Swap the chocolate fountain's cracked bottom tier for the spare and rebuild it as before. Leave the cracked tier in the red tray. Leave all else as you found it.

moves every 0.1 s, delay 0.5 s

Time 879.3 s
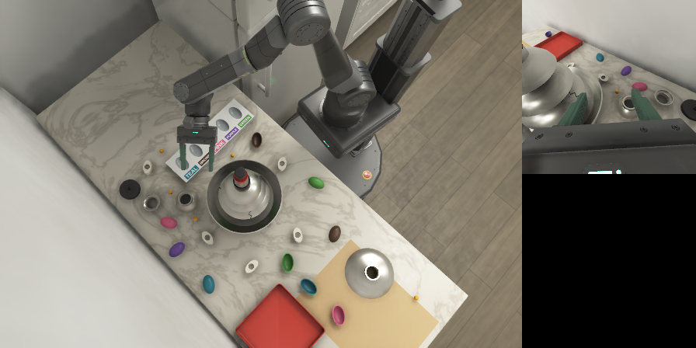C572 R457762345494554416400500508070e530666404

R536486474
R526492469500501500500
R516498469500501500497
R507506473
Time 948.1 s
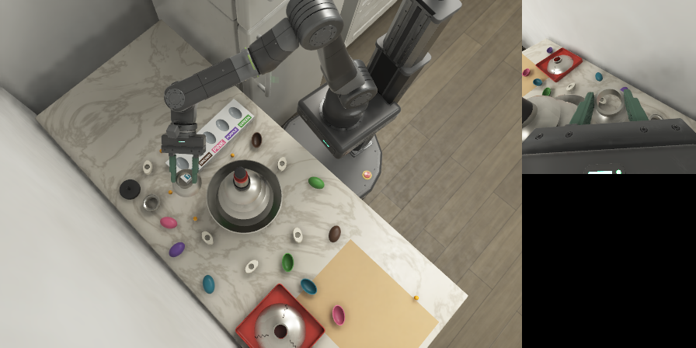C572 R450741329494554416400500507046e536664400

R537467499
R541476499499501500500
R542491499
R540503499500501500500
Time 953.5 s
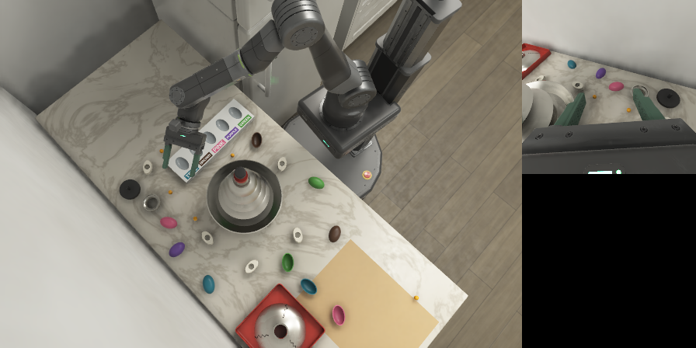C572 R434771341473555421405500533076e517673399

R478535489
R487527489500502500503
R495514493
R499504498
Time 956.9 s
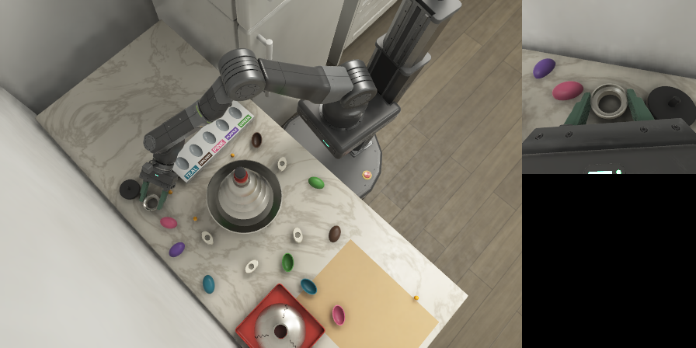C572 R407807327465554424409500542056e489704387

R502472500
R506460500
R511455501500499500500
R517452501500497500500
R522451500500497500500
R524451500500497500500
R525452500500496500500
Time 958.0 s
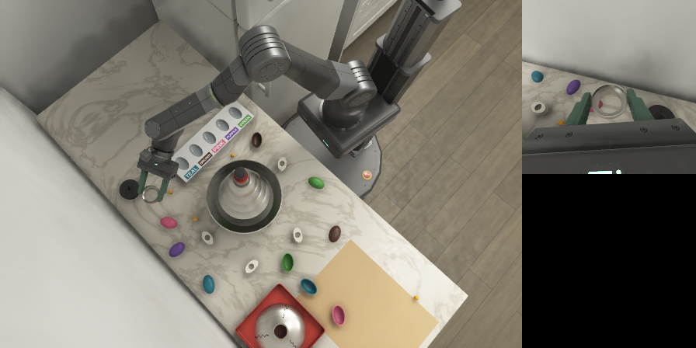C572 R417776327468554422408500538056e507683390

R530455501500496500500
R532455500500496500500
R534457500500495500500
R535459501500495500500
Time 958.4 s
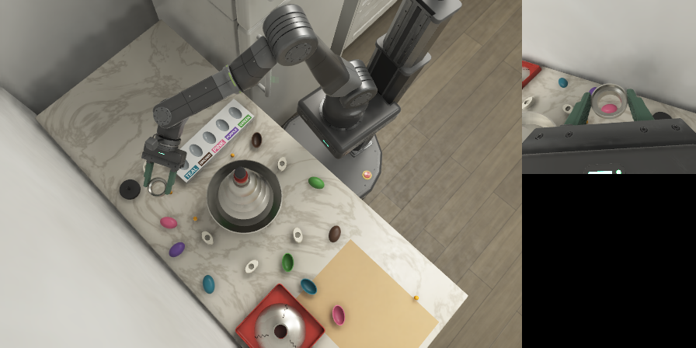C572 R428755327473555421405500532056e521672394

R537461501500496500500
R540463500500496500500
R543467500500496500500
R546472500500496500500
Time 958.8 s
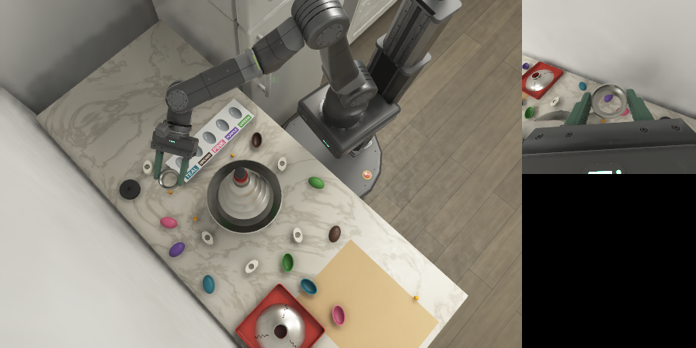C572 R442735327478555419403499526056e537664399

R549479500499496500500
R551487500500496500500
R547497499500497499500
R539505499500498499500
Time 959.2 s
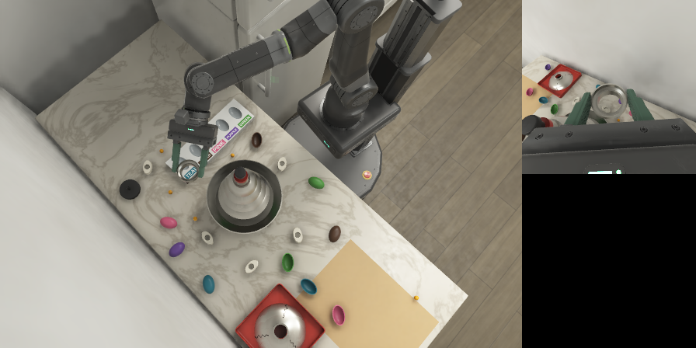C572 R459720327483555418402499520056e554658405

R524511500
R511513500500499500500
R503508500
R501502500
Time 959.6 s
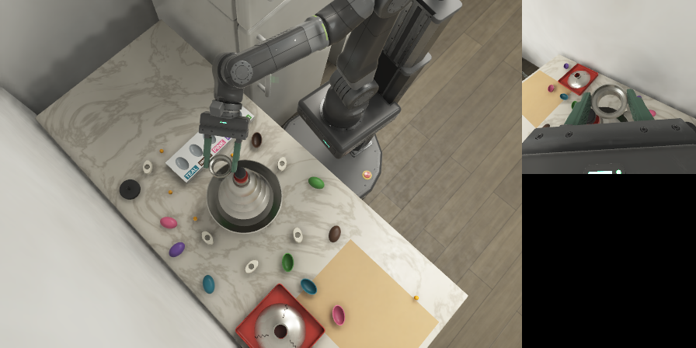C572 R481714327487555417401500515056e571656412

hold
hold
R500500500
hold
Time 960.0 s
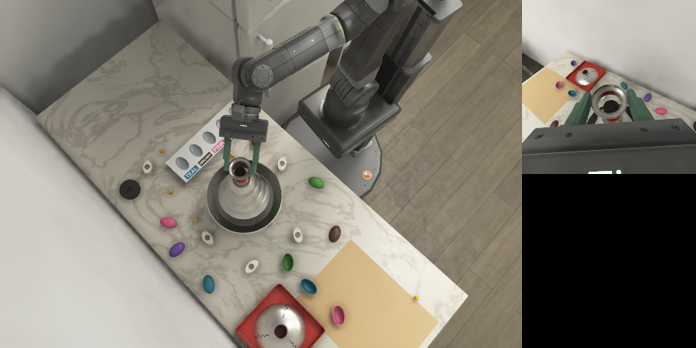C572 R488718327489554417401500514056e575656414

R499500500
R499501500
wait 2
R500499501
hold
R500504500
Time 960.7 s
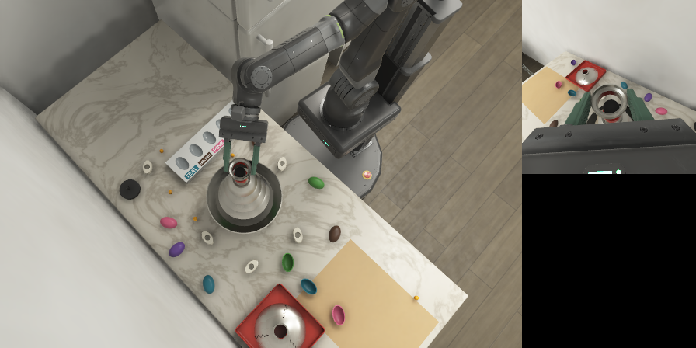C572 R487719327489555417401500514056e574656414

R501513500
R500520501
R500521501
R500521500
R500520500
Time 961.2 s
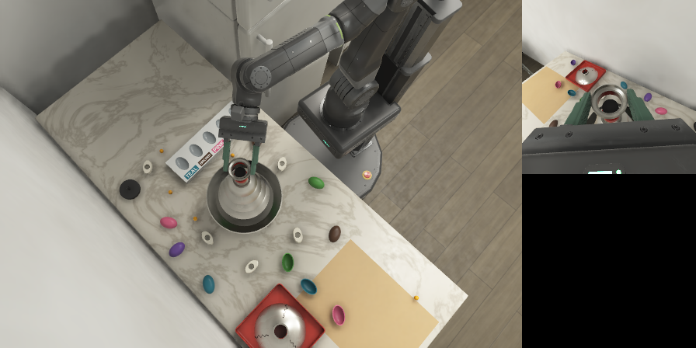C572 R487719327488555417401500514056e574656414

R501516501
R501510501
R500505500
R500502500
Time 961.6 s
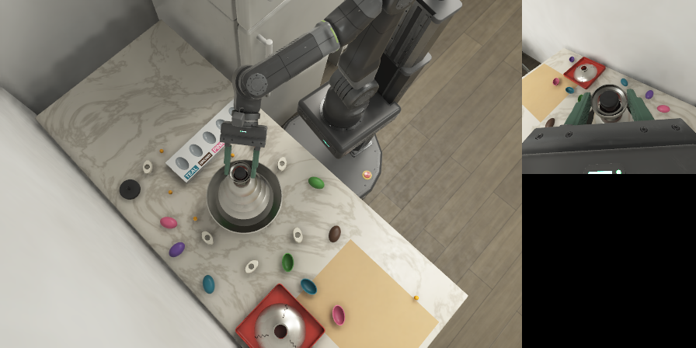C572 R487729327488554417401500514056e571656412

hold
hold
hold
R501500500500500500522
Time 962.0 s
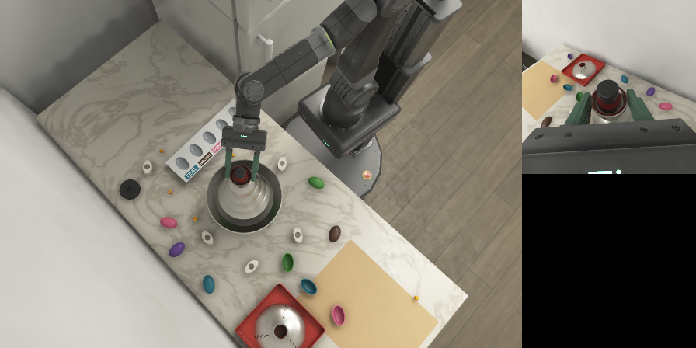C572 R487734327488554417401500514056e568656410

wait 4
R500500500
hold
hold
hold
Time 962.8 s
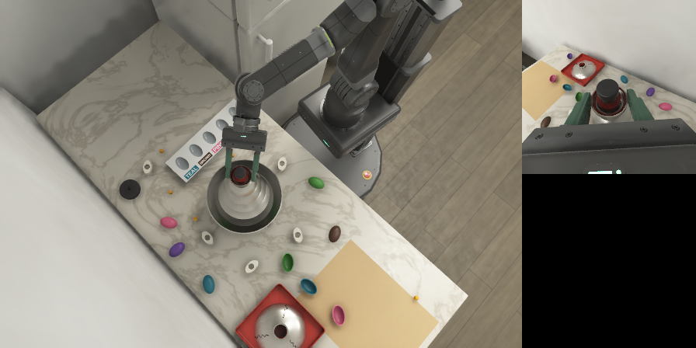C572 R487734327488554417401500514067e569656411

hold
R502491510500500500505
R503483520500500500516
R505475529
R505471533500500500520
R505474530
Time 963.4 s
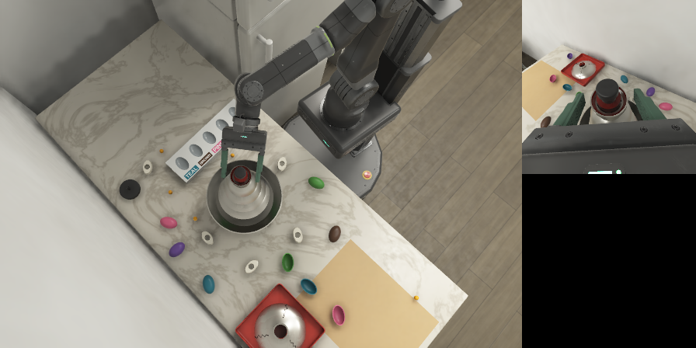C572 R487734327488554417401500514078e568656410

R503480522
R501489511
R500497503
hold
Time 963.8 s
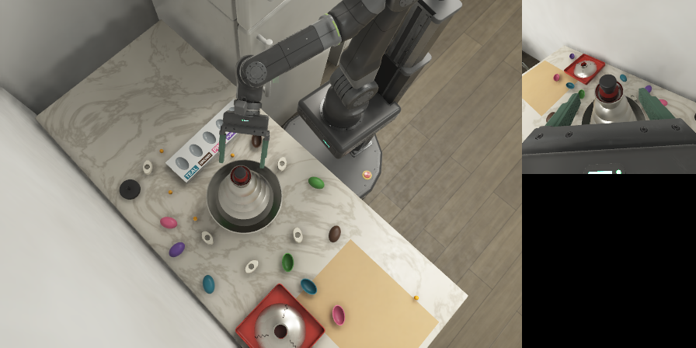C572 R489724339488554417401500514100e578656416

hold
hold
hold
hold
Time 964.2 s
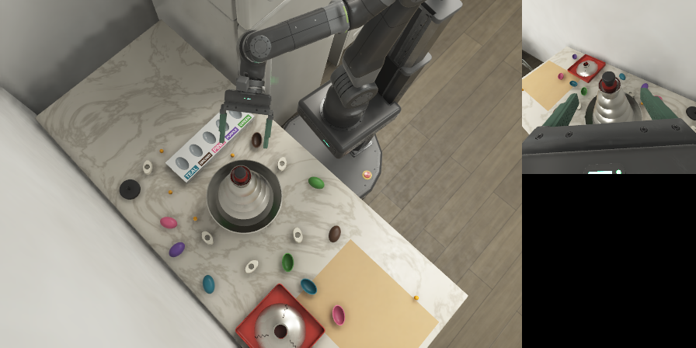C572 R490718345488554417401500514100e582656417

hold
hold
hold
hold
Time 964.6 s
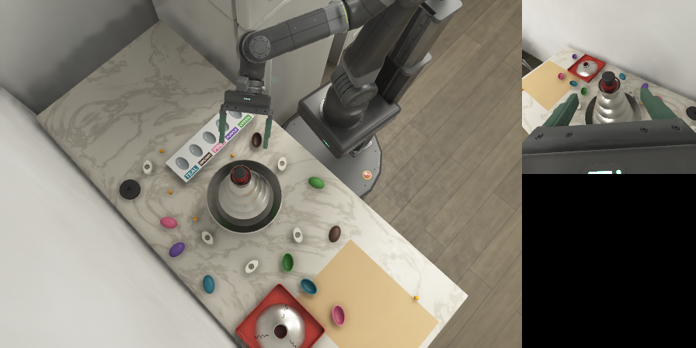C572 R489719345488554417401500514100e582656417

hold
hold
hold
hold
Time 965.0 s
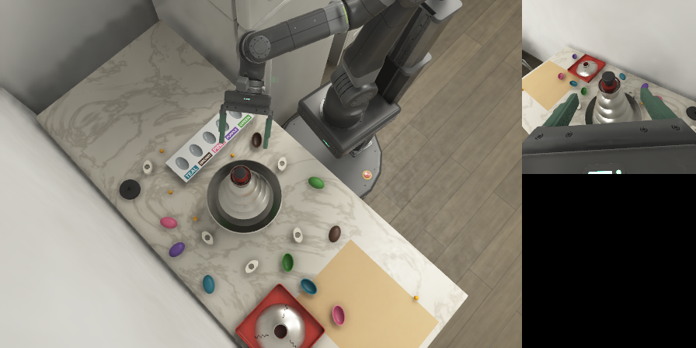C572 R489719345488554417401500514100e582656417

done
